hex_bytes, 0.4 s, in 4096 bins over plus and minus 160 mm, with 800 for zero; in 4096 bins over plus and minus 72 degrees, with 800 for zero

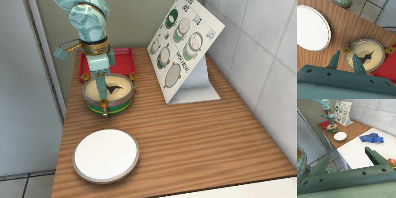R -210 228 -40, 36 47 81, 93 -11 -35, 110. L -131 388 538, 1 100 0, -31 0 95, 39. Base. Camera 504, 0 62 79, 100 0 0

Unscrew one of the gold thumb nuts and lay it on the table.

80080080080080080000080580399F7F97F9804AC1800800800
